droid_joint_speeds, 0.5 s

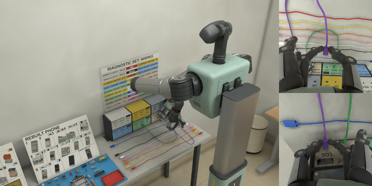R joints 74 19 -120 70 -41 -8 49, 584 -122 46, 18 10 -98, -7 99 9, 9, tips 0 -14 144, 23 86 142, 0 12 145, -23 78 145. L joints 75 10 -116 112 -71 -35 101, 353 27 124, 18 1 -98, 0 100 1, 9, tips 0 16 145, 23 -78 145, 0 -11 146, -23 -78 145. Torso joints 923. Base. Camera -779 1056 1299, 72 -48 -50, -57 -82 -3

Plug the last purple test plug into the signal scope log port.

[0.01, -0.03, -0.02, -0.06, 0.01, 0.06, -0.10, 1.00, 0.000, 0.000, 0.000, 0.000, 0.000, 0.000, 0.000, 0.000, 0.000, 0.000, 0.000, 0.000, 0.00, 0.00, 0.00, -0.01, 0.00, 0.00, -0.01, 1.00, 0.000, 0.000, 0.000, 0.000, 0.000, 0.000, 0.000, 0.000, 0.000, 0.000, 0.000, 0.000, 0.000, 0.000, 0.000, 0.000]
